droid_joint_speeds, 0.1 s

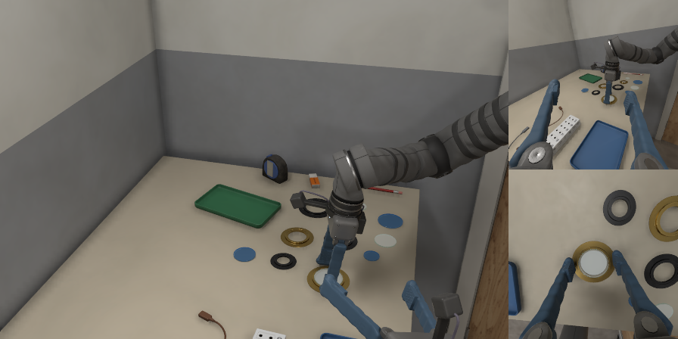R joints 33 31 -45 111 88 -131 -84, 487 -166 22, 16 1 -99, 5 -100 0, 73. L joints 10 62 -30 123 -50 32 -107, 445 118 227, 34 -94 -7, -90 -31 -29, 124. Camera 561 740 773, 7 -87 -49, -100 -7 -1

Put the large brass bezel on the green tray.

[-0.01, -0.01, -0.01, -0.01, -0.03, 0.01, 0.00, 0.41, 0.01, 0.00, 0.00, -0.01, 0.00, 0.01, 0.00, 0.00]
